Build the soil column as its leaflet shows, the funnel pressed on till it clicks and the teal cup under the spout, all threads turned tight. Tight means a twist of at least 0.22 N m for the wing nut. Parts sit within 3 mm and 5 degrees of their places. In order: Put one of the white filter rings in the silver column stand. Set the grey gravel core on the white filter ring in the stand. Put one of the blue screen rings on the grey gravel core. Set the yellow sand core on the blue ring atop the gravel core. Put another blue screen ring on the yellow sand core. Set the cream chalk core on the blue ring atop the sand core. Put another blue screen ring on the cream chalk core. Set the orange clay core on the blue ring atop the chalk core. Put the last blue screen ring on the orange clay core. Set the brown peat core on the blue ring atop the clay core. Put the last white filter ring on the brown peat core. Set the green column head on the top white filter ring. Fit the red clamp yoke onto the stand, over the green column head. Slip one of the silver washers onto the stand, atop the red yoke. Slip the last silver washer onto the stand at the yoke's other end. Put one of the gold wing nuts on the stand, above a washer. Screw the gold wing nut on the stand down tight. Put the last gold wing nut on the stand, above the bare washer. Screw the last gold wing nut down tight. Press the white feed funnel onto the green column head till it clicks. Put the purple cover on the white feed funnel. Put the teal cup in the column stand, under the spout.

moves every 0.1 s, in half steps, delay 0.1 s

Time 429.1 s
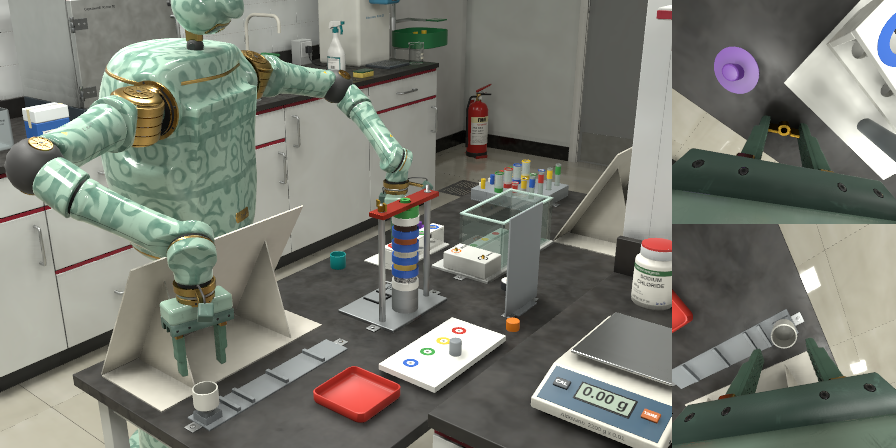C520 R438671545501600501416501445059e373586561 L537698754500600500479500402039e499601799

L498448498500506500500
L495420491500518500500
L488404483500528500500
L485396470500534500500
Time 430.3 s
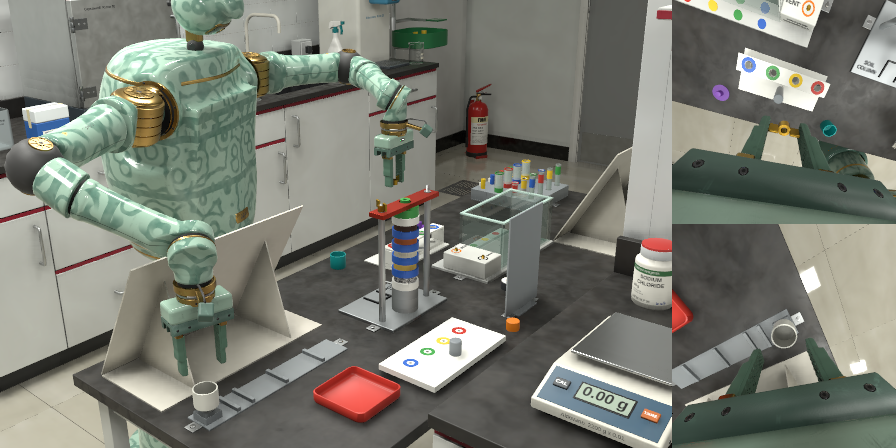C520 R438671545501600501416501445059e373586561 L534647721501600500437500423039e509585789

L510442405500508500500
L511446401500504500500
L513452399500504500500
L515458397
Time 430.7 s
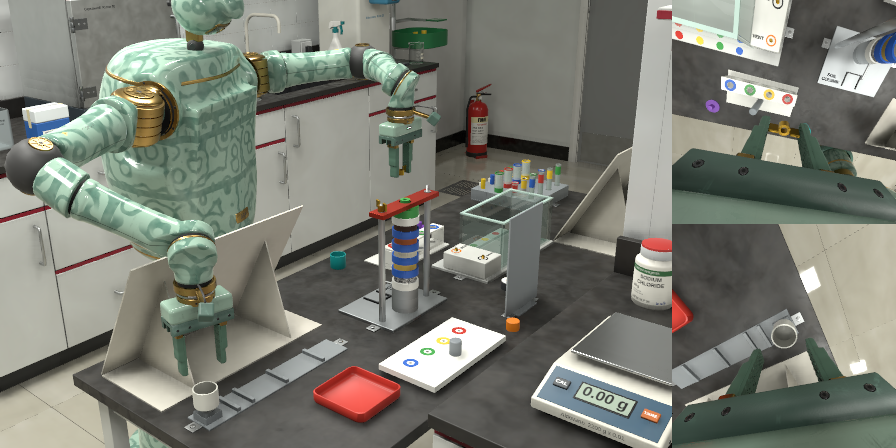C520 R438671545501600501416501445059e373586561 L536636700500600500433500426039e518579770

L518462395
L520468396
L524472394
L524478396
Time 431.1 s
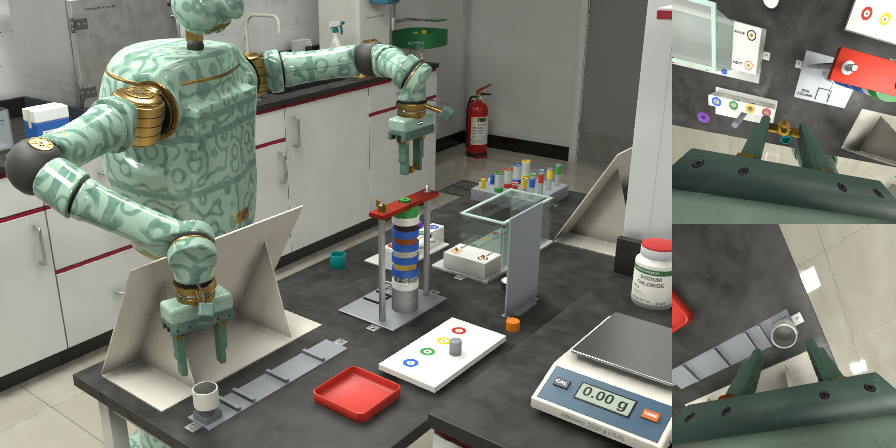C520 R438671545501600501416501445059e373586561 L541629677500600501433500426039e521575747

L523484402
L521488422
L514494445
L507498473
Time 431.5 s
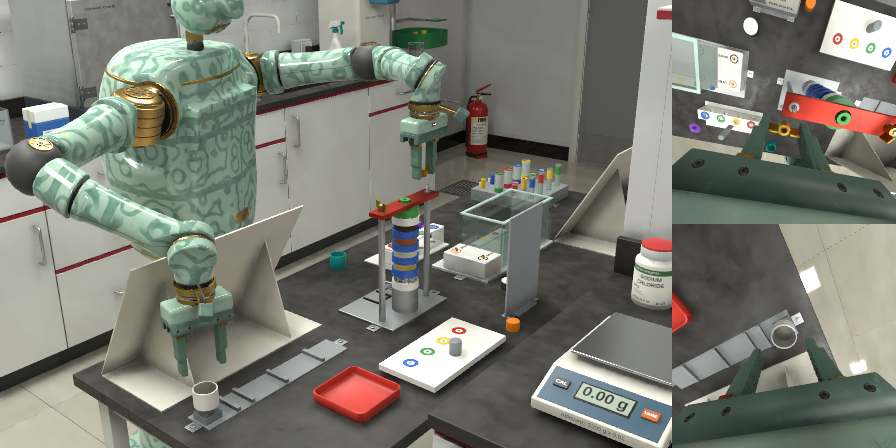C520 R438671545501600501416501445059e373586561 L544626661500600501433500426039e519574730

hold
L502500502
hold
hold
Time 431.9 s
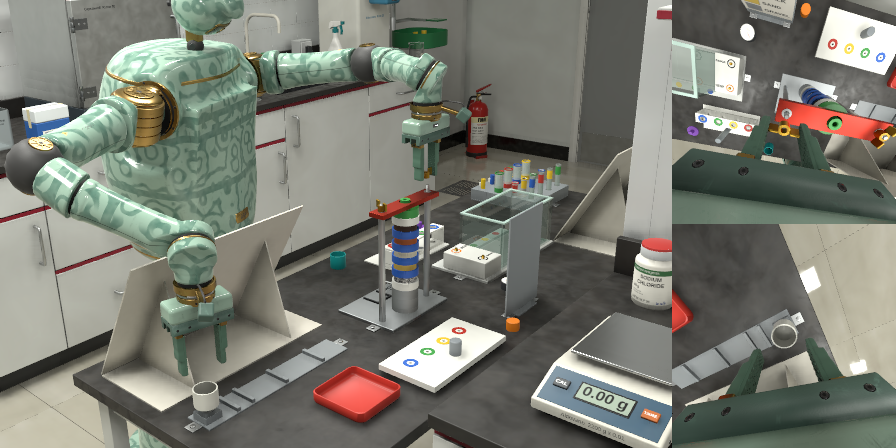C520 R438671545501600501416501445059e373586561 L545626659500600500433500426039e518574726

hold
L503510494
L505522489
L505524490
L502518496
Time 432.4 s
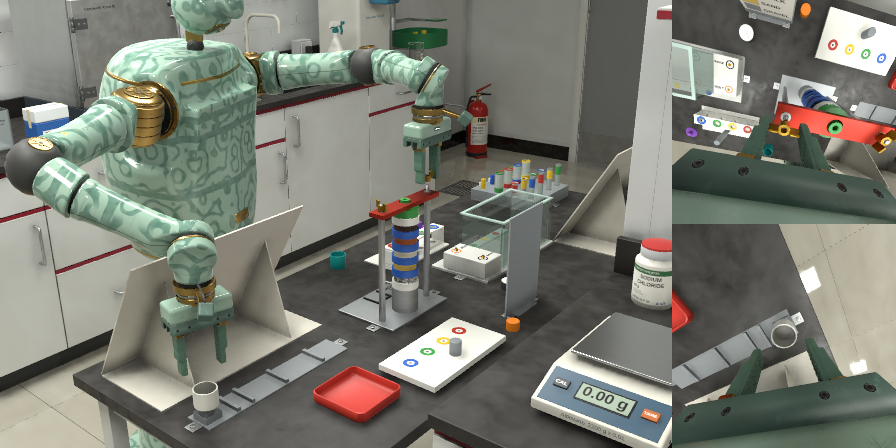C520 R438671545501600501416501445059e373586561 L546629657500600500433500426039e517577724

L500516500
L500520500
L500514500500510500500
R500500500 L502506500498522500500
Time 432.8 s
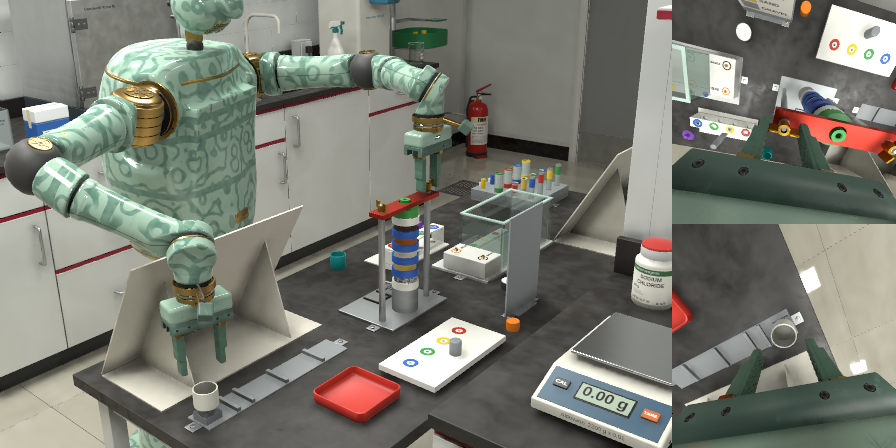C520 R438671545501600501416501445059e373586561 L546632657500600500432500426039e517578724

L502506500498532500500
L502506498500536500500
L502506498500536500500
L502506498500534500500
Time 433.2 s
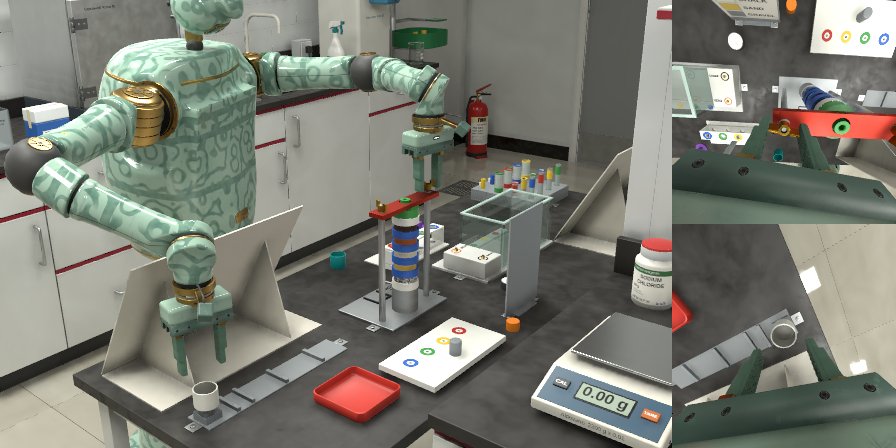C520 R437671545501600501416501445059e373586561 L546632657500600500417500444039e518580724

L502506498500528500500
L502506498498522500500
hold
L502506498500504500500
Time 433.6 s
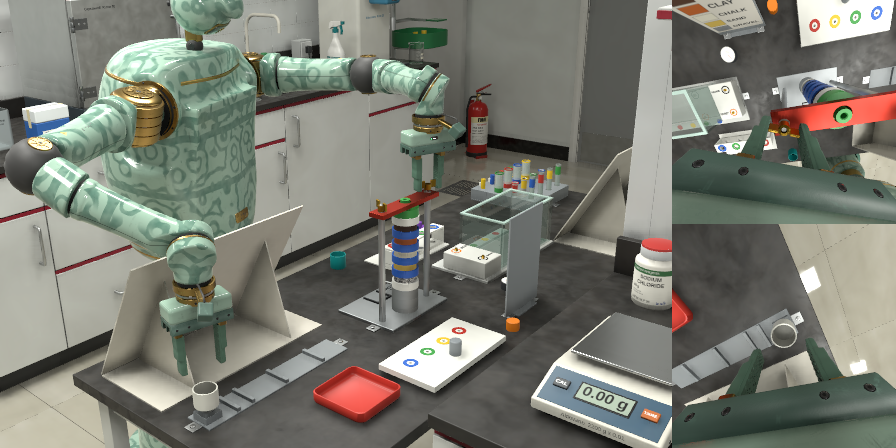C520 R437671545501600501416501445059e373586561 L546632657500600500408500460039e518581724

hold
hold
L502506498500500500511
hold
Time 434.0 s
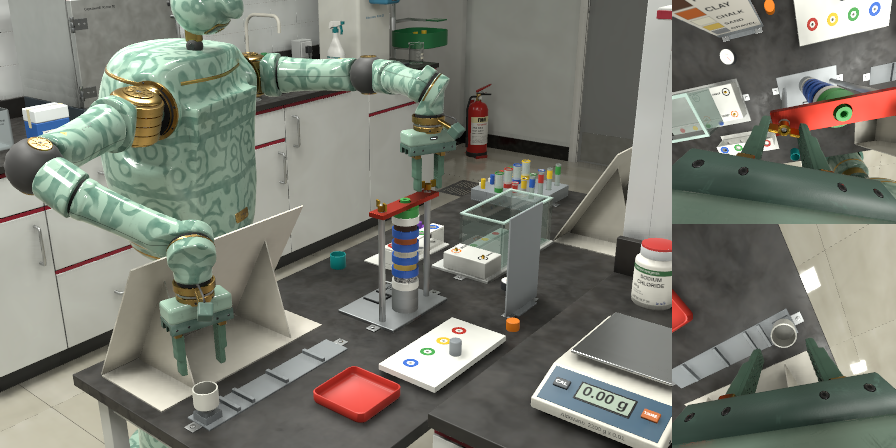C520 R437671545501600501416501445059e373586561 L546632657500600500408500461039e518581724

hold
hold
L496496504
L493494513
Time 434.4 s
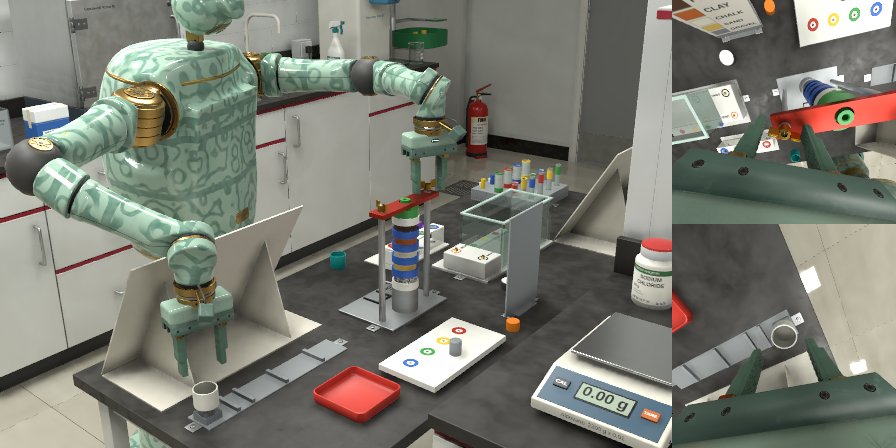C520 R438671545501600501416501445059e373586561 L546633657500600500408500461050e518581724

L491494523500500500490
L489494529
L489494527
L494494517
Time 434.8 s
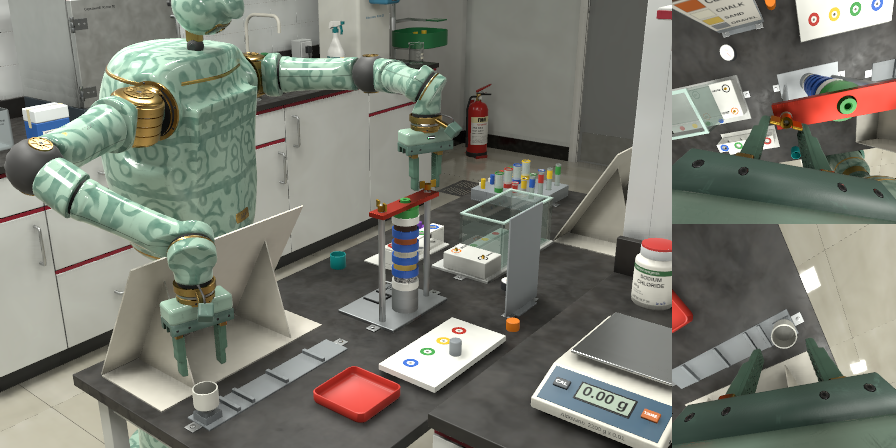C520 R438671545501600501416501445059e373586561 L544632662501600500408501461040e519580731

hold
hold
L498500500500500500460
hold
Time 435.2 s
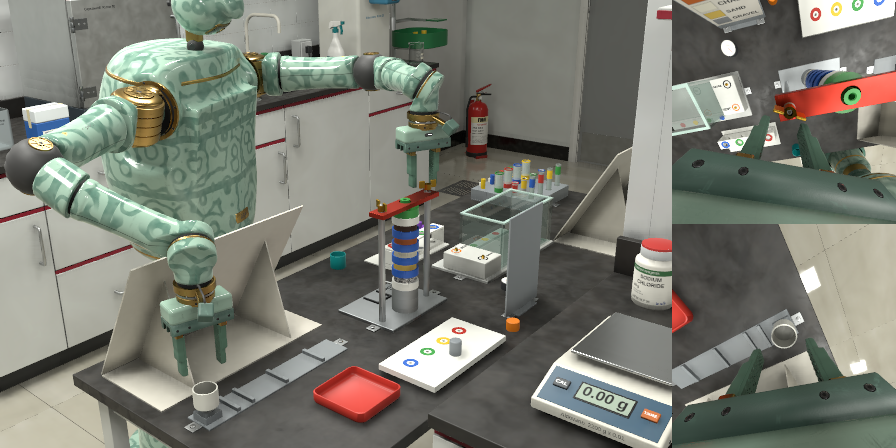C520 R438671545501600501416501445059e373586561 L544632663500600500408500461040e520580731

hold
hold
L502498500
L516498502
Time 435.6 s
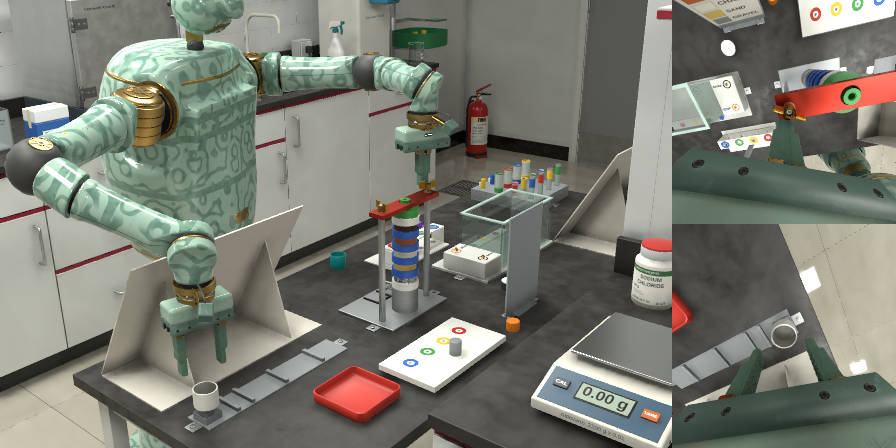C520 R438671545501600501416501445059e373586561 L544632663500600500408500461000e520580731

L532498498
L538500480
L533500459
L510500449
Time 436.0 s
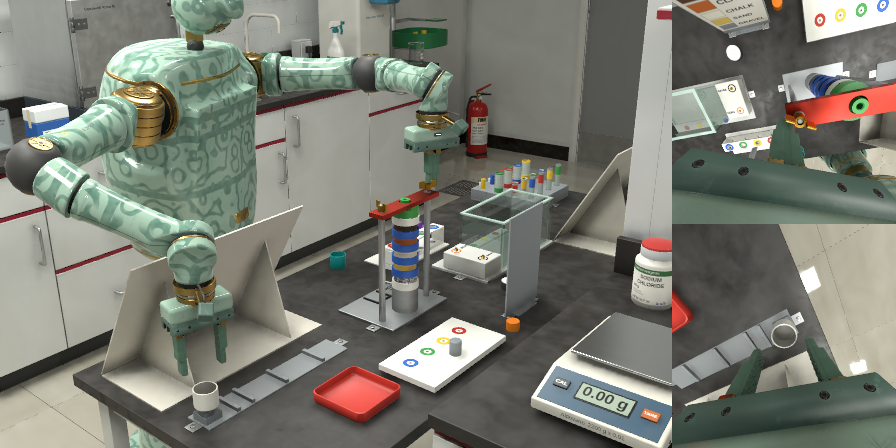C520 R438671545501600501416501445059e373586561 L549631662500600500408500461000e519581727

L482500448
L457500469
L444498494
L451498527
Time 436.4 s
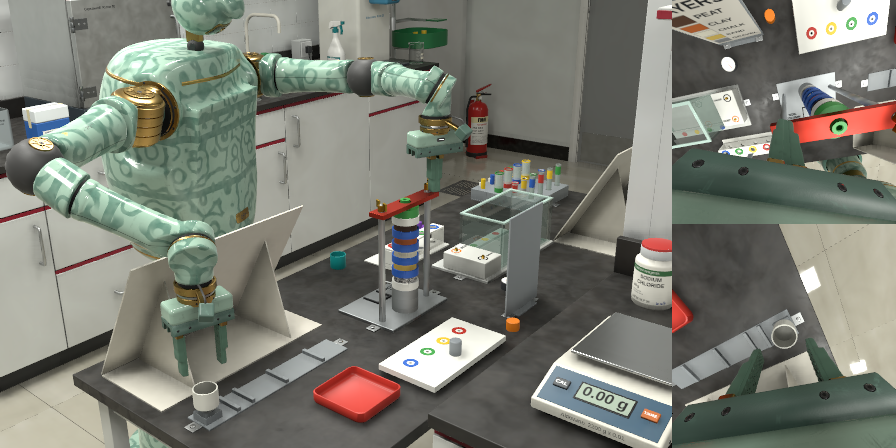C520 R438671545501600501416501445059e373586561 L546632653500600500408501461000e516580720

L470498549
L504498555
L533498546
L550500518
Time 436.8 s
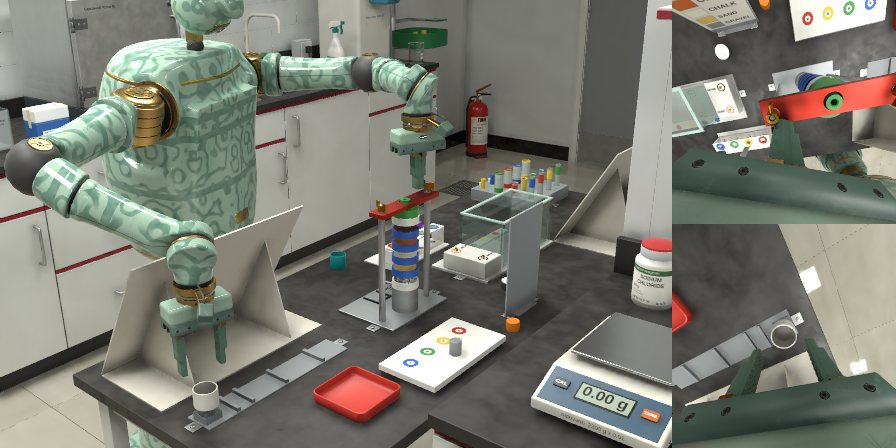C520 R437671545501600501416501445059e373586561 L541631660501600500408501461000e519580729

L555500492
L538500464
L512500445
L477500449
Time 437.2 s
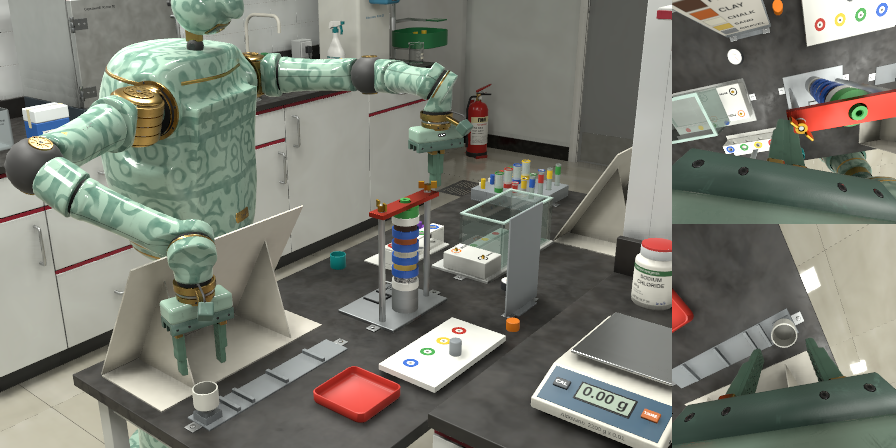C520 R438671545501600501416501445059e373586561 L551632658500600500408500461000e516581719

L453498469
L446498498
L451498527
L476500550
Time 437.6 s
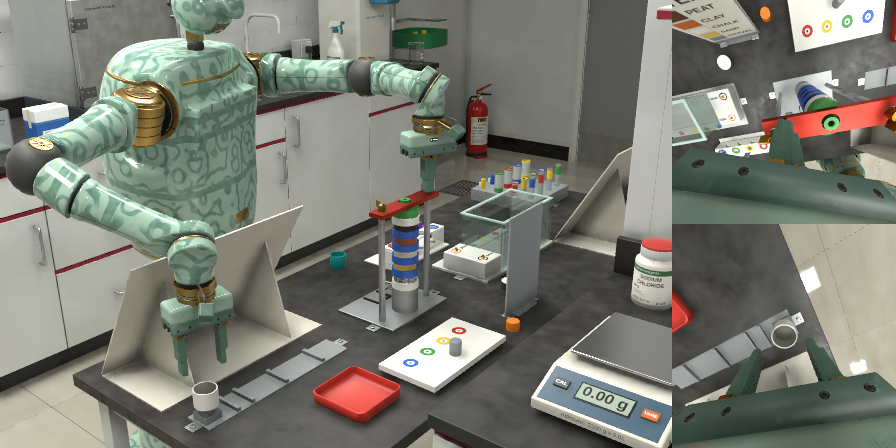C520 R438671545501600501416501445059e373586561 L543632653501600500408501461000e517581723

L506498557
L534500542
L556500520
L554500488
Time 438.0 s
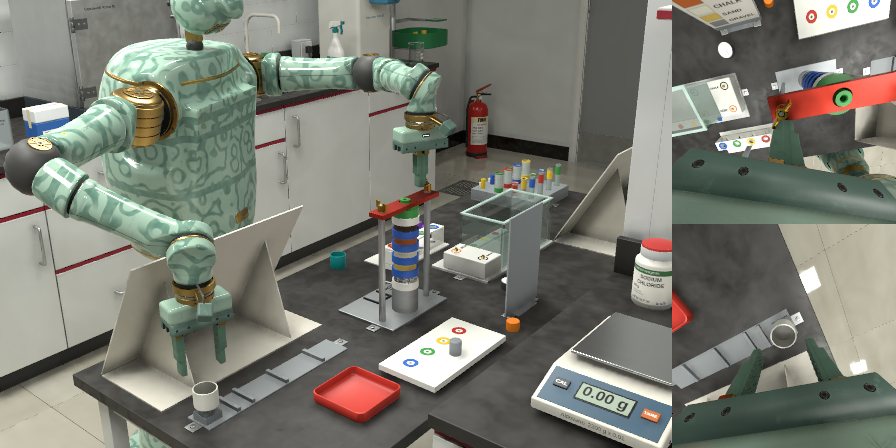C520 R437671545501600501416501445059e373586561 L545631662500600499408500461000e519581729

L536500462
L506498448
L475498449
L453498471
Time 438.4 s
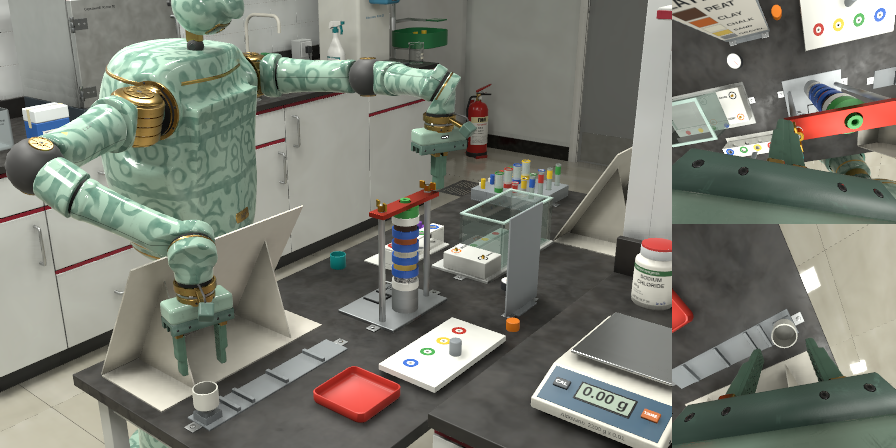C520 R438671545501600501416501445059e373586561 L551632656500600500408500460000e516581719

L442498498
L455498529
L476500552
L508498555
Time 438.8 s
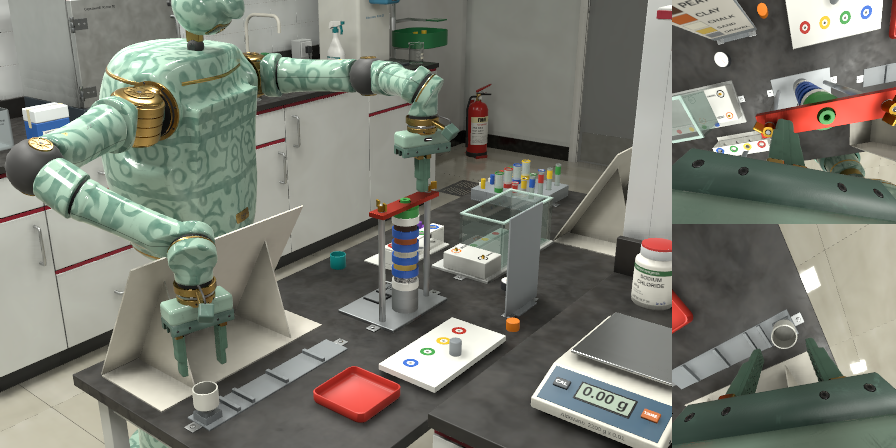C520 R438671545501600501416501445059e373586561 L541632656501600500408501461000e519581727

L535500544
L557498516
L556500486
L531500459
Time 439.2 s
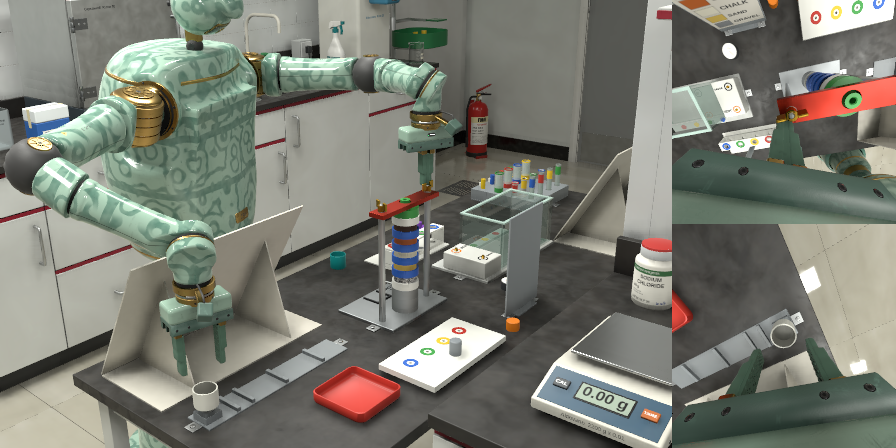C520 R437671545501600501416501445059e373586561 L548631662500600500408500461000e518581726

L504500446
L473498453
L451498472
L445498502
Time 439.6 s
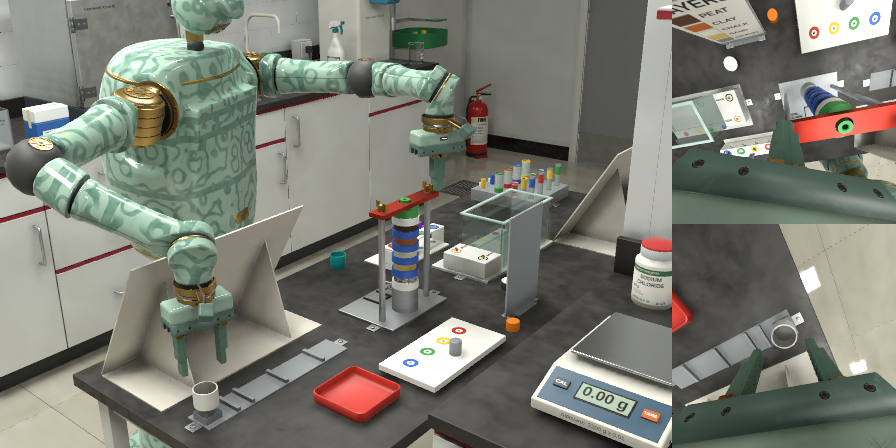C520 R438671545501600501416501445059e373586561 L548632653500600501408500460000e516581718

L454498531
L478498550
L506498555
L530500541
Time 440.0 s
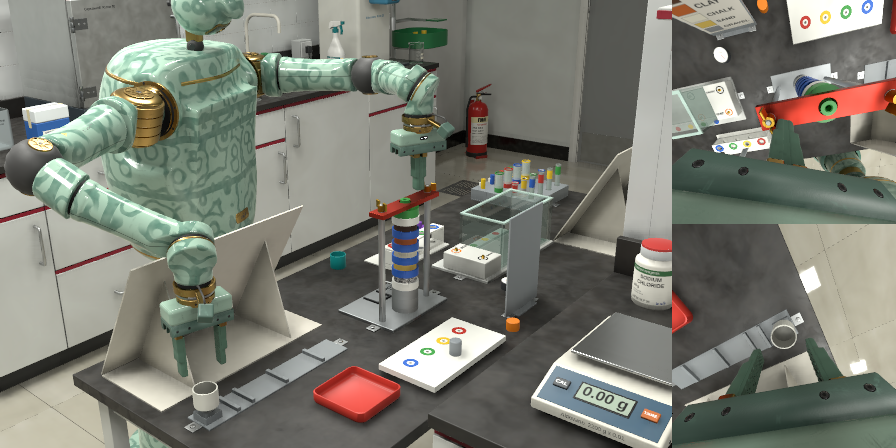C520 R437671545501600501416501445059e373586561 L541631659501600499408501461000e519581730

L540502524
L541500509
L535500494
L526498487
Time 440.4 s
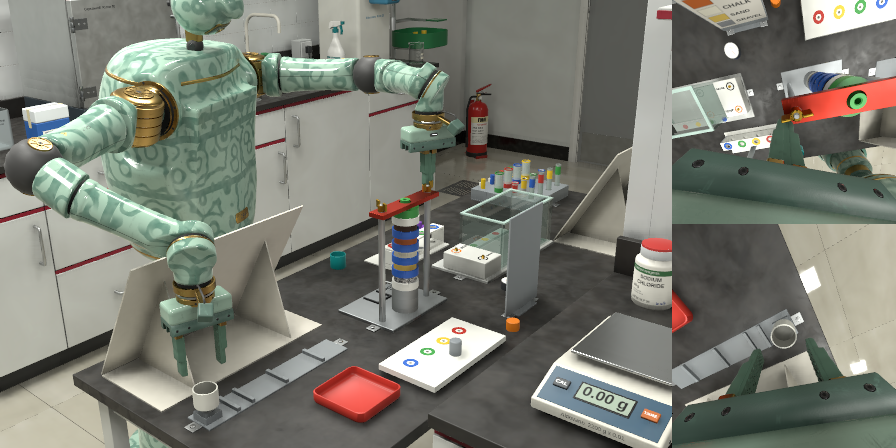C520 R438671545501600501416501445059e373586561 L547632663500600500408500461000e519582730

L518498484
L514498479
L512500479
L512500479
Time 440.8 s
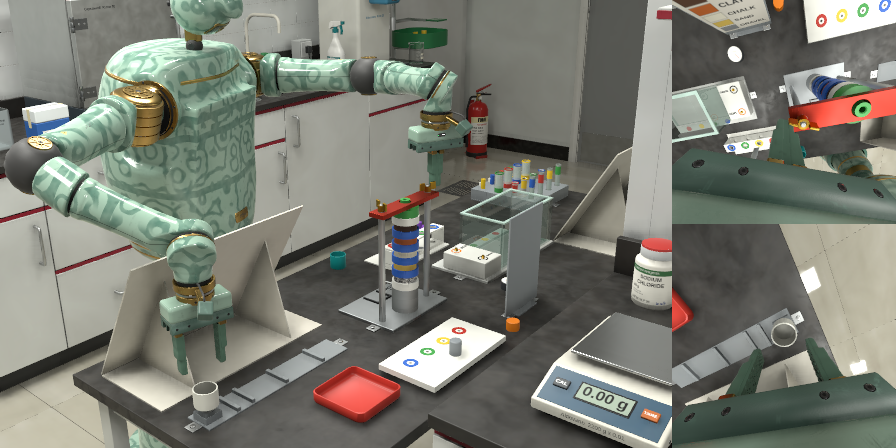C520 R437671546501600500416501445059e373586561 L550631662499600501408500461000e518582724

hold
hold
L507500491
L504500498
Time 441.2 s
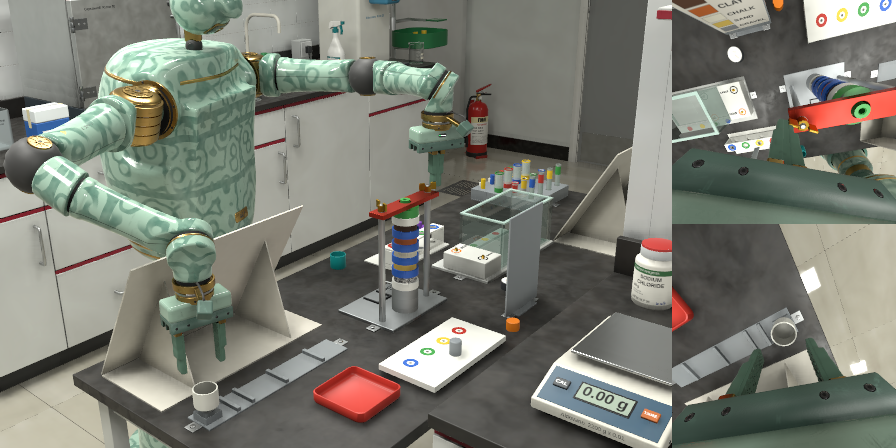C520 R437671546501600500416501445059e373586561 L550631662499600502408500461000e518582724

L498500504
L493500507
L491500505
hold
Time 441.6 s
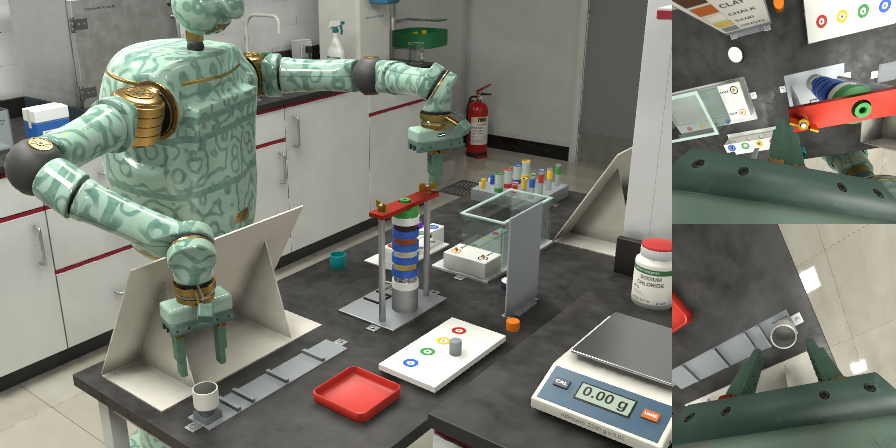C520 R438671545501600501416501445059e373586561 L550632662500600500408500461000e519582728

hold
hold
R500520498 L500482502
R500544496 L500466504
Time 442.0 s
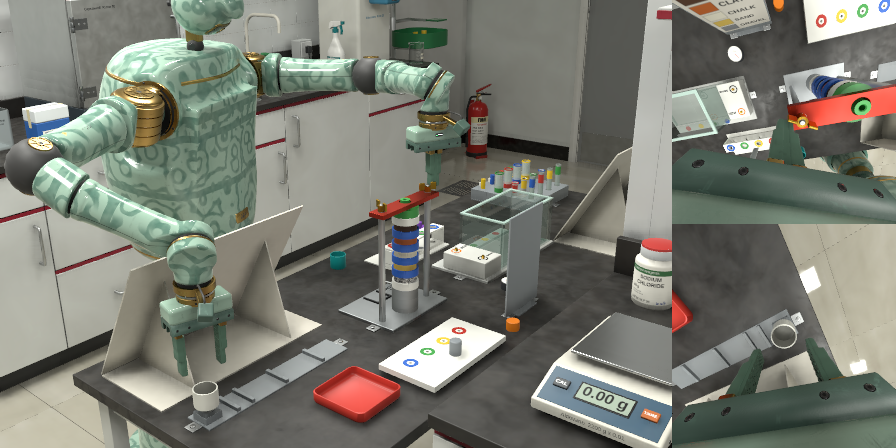C520 R438672545501600501416501445059e373586561 L549631663500600500408500461000e519581729

R500558496 L500476518
R500556498 L500500538
R500546500 L501522566
R500532500498500500470 L503534587500500500510
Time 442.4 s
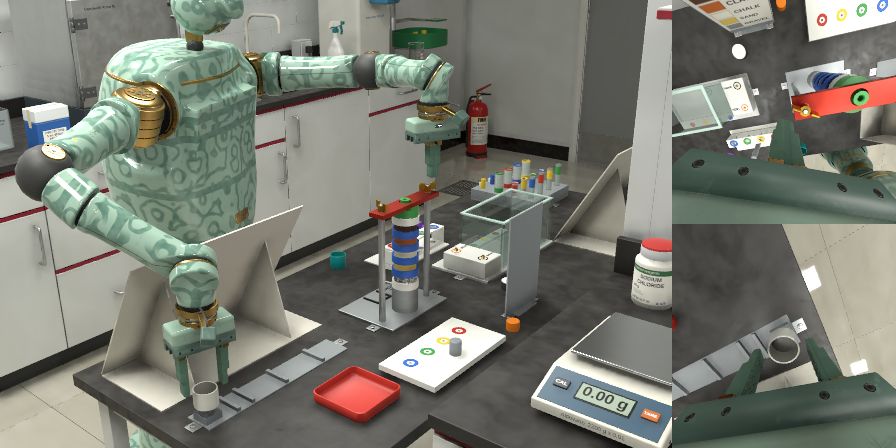C520 R438682544501600501416501445059e378589560 L549628667501600500408501461000e520580733

R500516500 L501544599500498502507
L501548603500496502505
L501550603
L501552601500498500500
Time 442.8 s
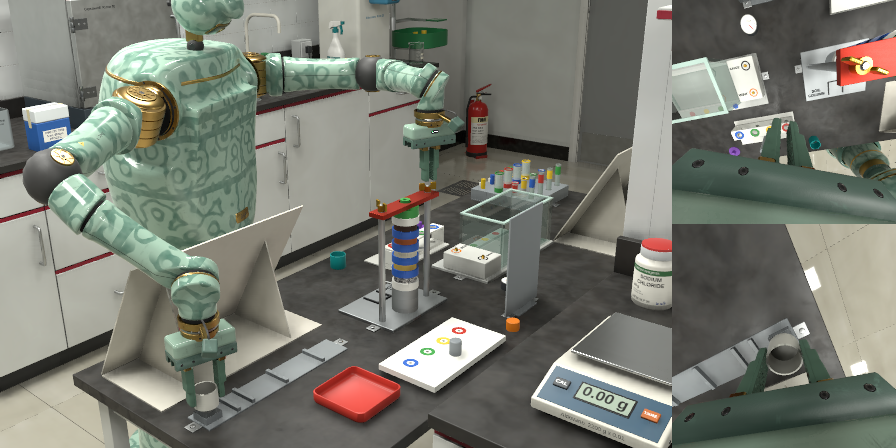C520 R438687544501600500416501445042e380590559 L550638689501600499409500459010e520587759

L501552601502496500504
L501552601502496502507
L501552601
L501552601500498500503
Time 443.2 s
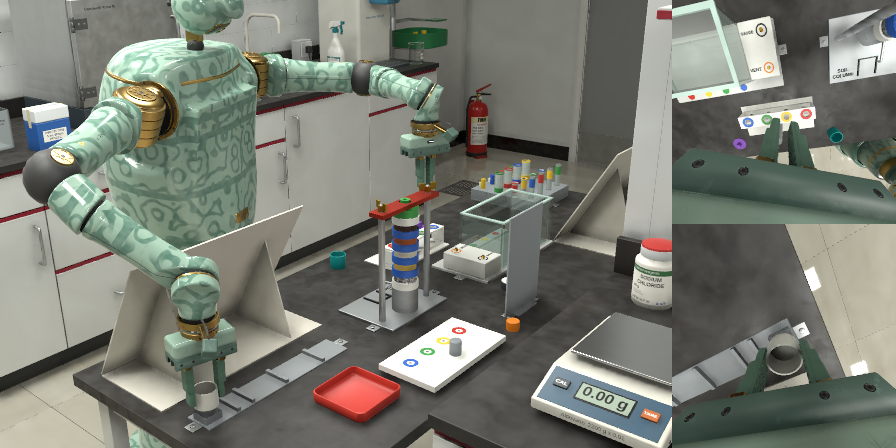C520 R438687544501600500416501445042e380590559 L550648708500600500410500457013e517592773

L501550599500496500500
L503552599500494500505
L503552599500494500500
L501552601500494500509
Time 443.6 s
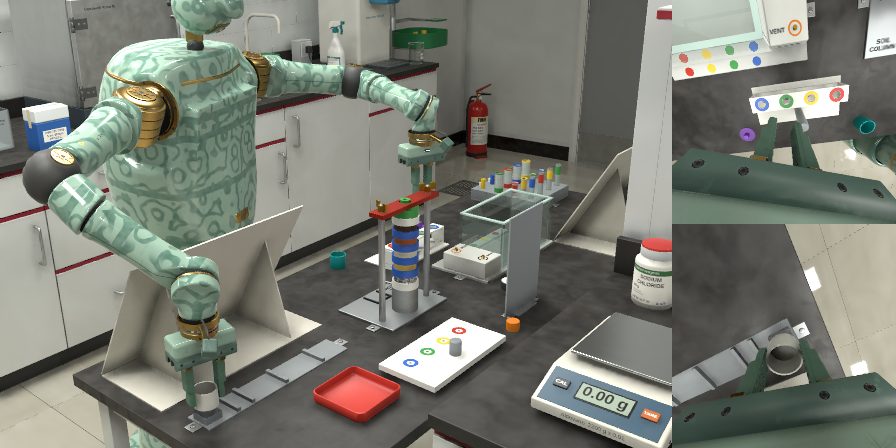C520 R438687544501600500416501445042e380590559 L551661732500600499411500454021e506596791

L501552599500492500500
L503554597500490500510
L504556589500490500500
L505554579500490500500e479498522
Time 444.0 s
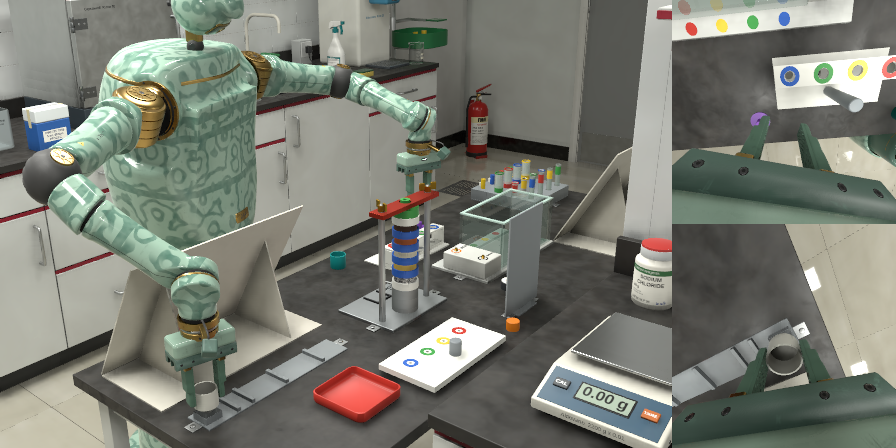C520 R438687544501600500416501445042e380590559 L551673754500600499414500449040e498598801

L507546561e489500511
L507532543
L504518521
L501504506502498498500
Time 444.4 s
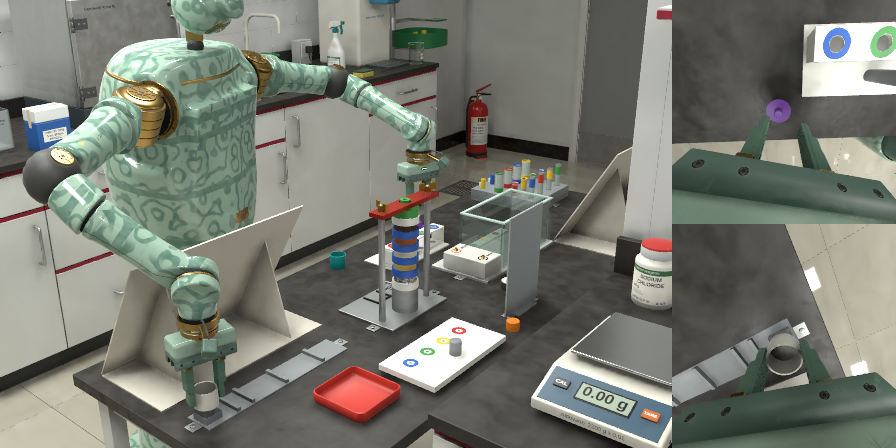C520 R438687544501600500416501445042e380590559 L553681766500600499416500446040e497598802

hold
L498498500500500500500
hold
hold
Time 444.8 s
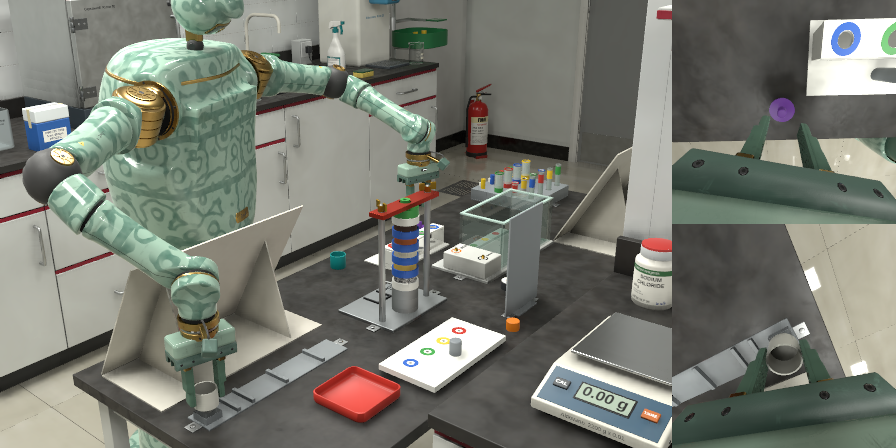C520 R438687544501600500416501445042e380590559 L553682766500600500416500446040e497598802

hold
hold
L500500498
hold
L500500498
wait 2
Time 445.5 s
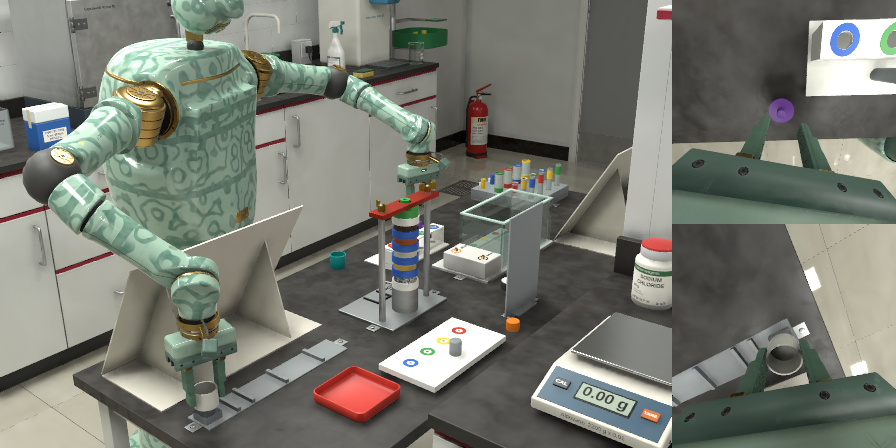C520 R438687544501600500416501445042e380590559 L553682765500600500416500446040e497599802

hold
R500478502
R500456502
R500448502
R504452504502500500500
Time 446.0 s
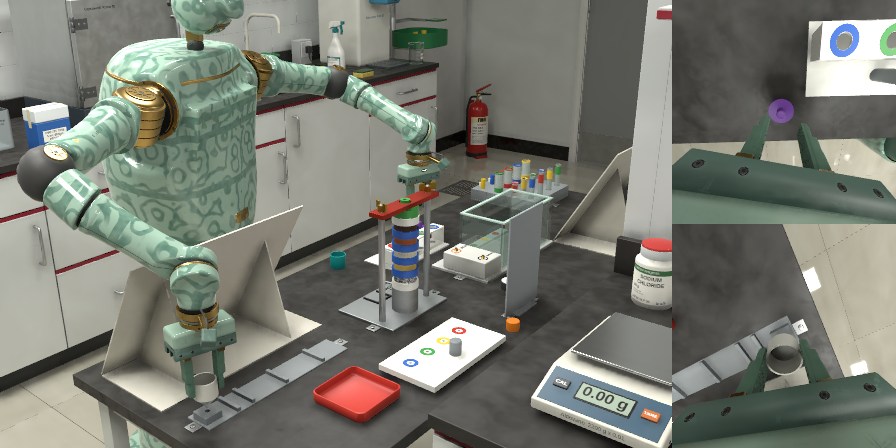C520 R438680545501600500416501445042e376588560 L553682765500600500416500446040e497599802

R520452516
R537452530
R555444546
R566438556500500500500
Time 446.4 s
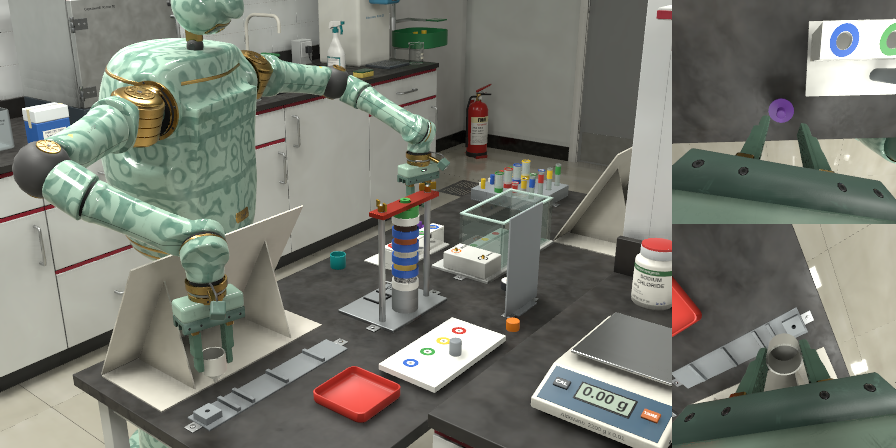C520 R443670549501600501416501445042e376587560 L553682765500600500416500446040e497599802

R572436560
R574436560500498500500e554492488
R574438560500496500500e559492490
R574436560500494500500e567492493
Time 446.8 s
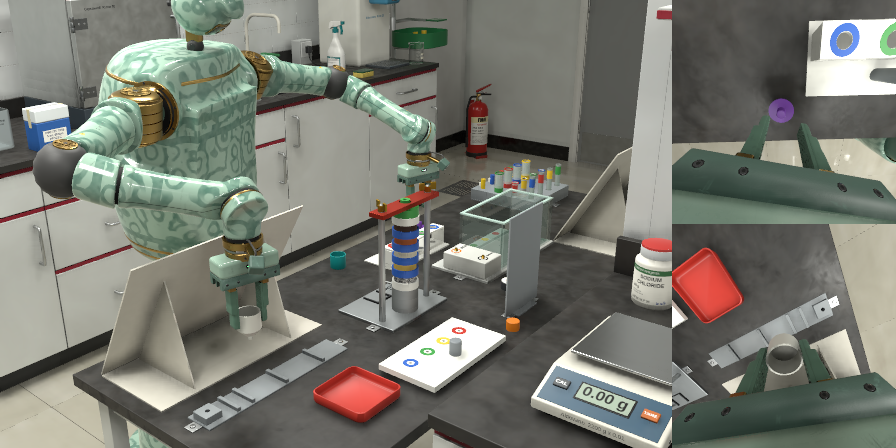C520 R461655563502600500417501444042e388586558 L553682765500600500416500446040e497599802

R572440562502494500500e573488496
R574438562500494500500e577482498
R572440562500494500500e584478505
R571440564500492500500
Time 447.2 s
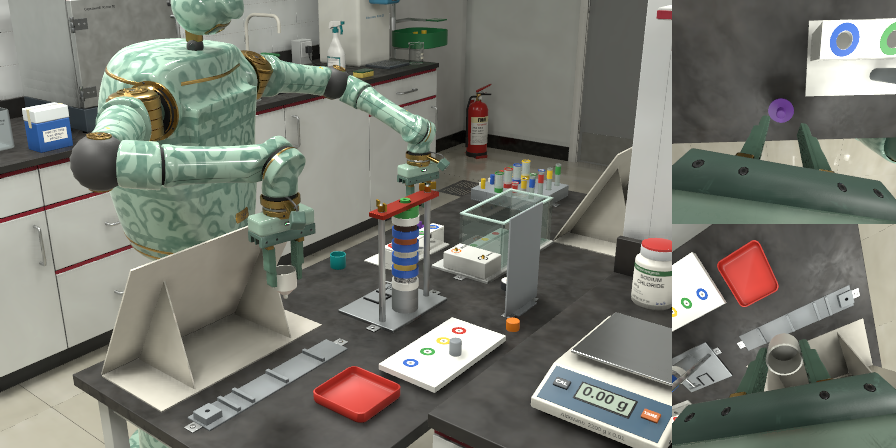C520 R476642577501600500419501441042e405582558 L553682765500600500416500446040e497598802

R571440564500492498500
R571440564500492498500
R571440566500490500500
R571440568500488500500
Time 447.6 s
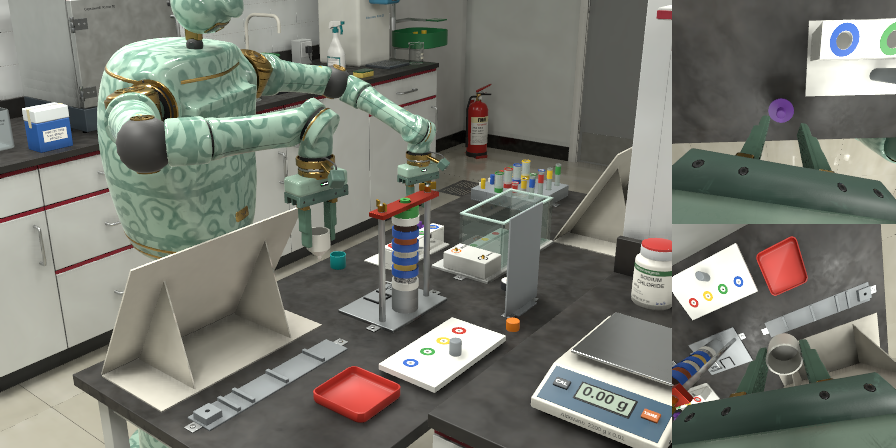C520 R489630589501600501423501436042e419578560 L553682765500600500416500446040e497598802

R569442570500488498500
R567444572500488498500
R564448577500488498500
R561452581500488498500
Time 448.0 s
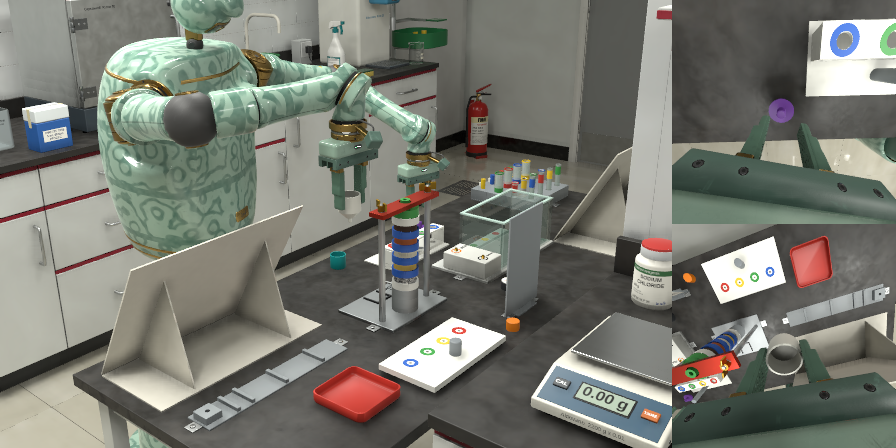C520 R504618604501600501429501430042e437570569 L553682765500600500416500446040e497598802

R561462587500490498500
R558476591
R559494589
R555510585
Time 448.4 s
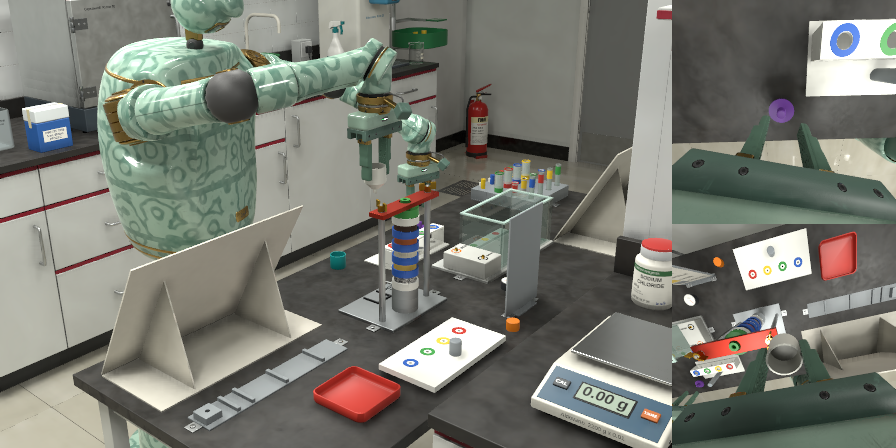C520 R518612626501600501433501426042e456563587 L553682765500600500416500446040e497598802

R541520567
R527520545
R512512519500500498500
R504504504
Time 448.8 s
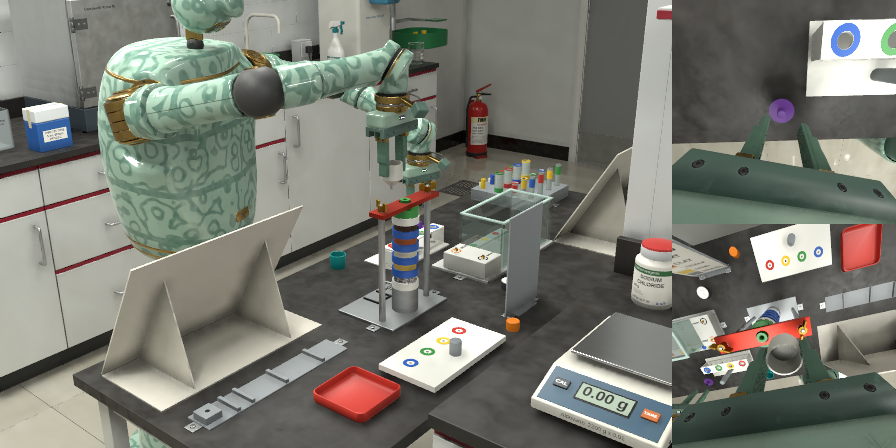C520 R525615637501600501433501426042e463565597 L553682765500600500416500446040e497598802

hold
R498500500
R500502502
R513510513
R525518529498500500500
